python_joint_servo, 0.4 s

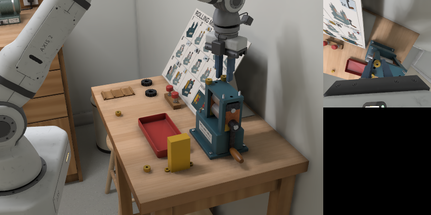R joints -23 35 79 0 65 -19, 626 245 1058, 1 0 -100, 67 -74 0, 26. Torso joints 528. Base. Camera 396 -794 1551, 4 87 -49, 100 -6 -3
arm.servo_j([-0.409, 0.619, 1.386, -0.001, 1.129, -0.324])
arm.gripper.move(0.026)
torso.move(0.528)
base.move(0.000, 0.000, 0.000)

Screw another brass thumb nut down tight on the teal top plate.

arm.servo_j([-0.411, 0.623, 1.381, -0.005, 1.135, -1.326])
